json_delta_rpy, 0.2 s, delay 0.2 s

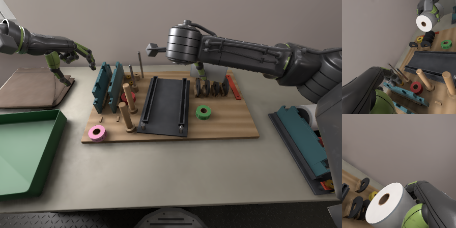R 552 -117 229, 21 -39 -89, 89 -29 34, 84, tips 15 -2 124, 21 97 126, 4 97 125, -12 98 121, -28 94 107. L 499 276 235, 5 -14 -99, -76 64 -13, 72, tips 15 -3 124, 24 -88 125, 6 -91 125, -10 -40 66, -21 -39 60. Base. Head 0 52. Camera 99 2 545, 62 0 -79, 0 -100 0

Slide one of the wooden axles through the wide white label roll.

{"right": {"grip": 0.72}, "left": {"position": {"x": 11.4, "y": -39.1, "z": -15.3}, "rotation": {"roll": 2.7, "pitch": 1.5, "yaw": 4.2}, "grip": 0.47, "thumb": {"thumb_x": 0.1, "thumb_y": -0.3, "thumb_z": -0.1}, "index": {"index_x": 0.0, "index_y": 1.6, "index_z": 0.1}, "middle": {"middle_x": 0.0, "middle_y": 1.2, "middle_z": 0.0}}}
